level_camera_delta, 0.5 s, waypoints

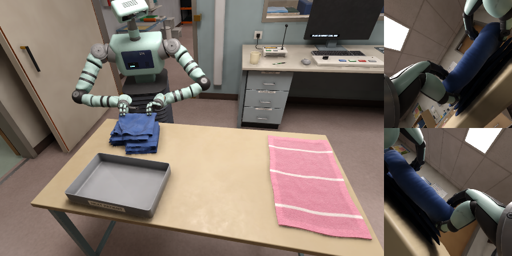R -387 591 901, 13 40 -91, 17 -91 -38, 42, tips 13 13 104, 17 67 105, 3 67 105. L -248 600 910, -1 39 -92, 13 91 39, 40, tips 13 -13 104, 18 -64 105, 4 -66 105. Base. Camera 653, -3 60 80, 100 5 0

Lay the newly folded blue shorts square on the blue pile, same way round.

R500500500500500500485t500507500i500491500m500491500 L500500500501500500486t500493500i500508500m500507500 B501500500
